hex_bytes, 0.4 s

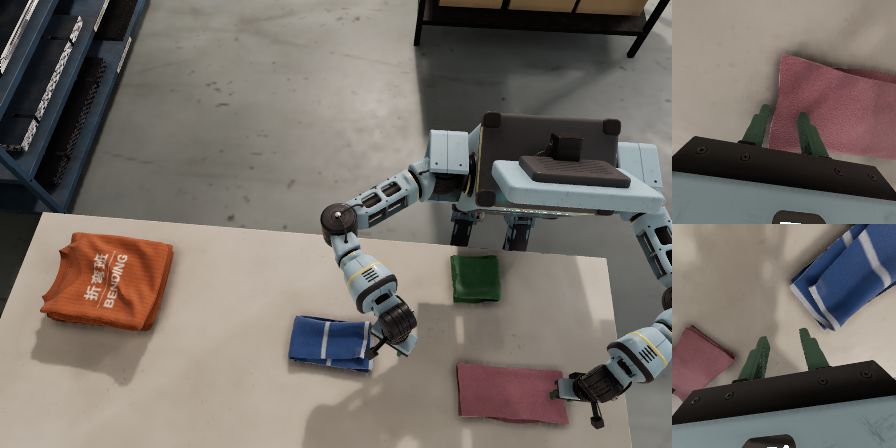R 112 1447 364, 0 100 -4, -82 2 57, 43. L 594 1573 251, -13 99 1, -99 -13 9, 39. Base. Camera 2418, -2 89 46, 100 3 0

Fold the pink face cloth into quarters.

8008008008008008009C580280184F800800800A4D800800800
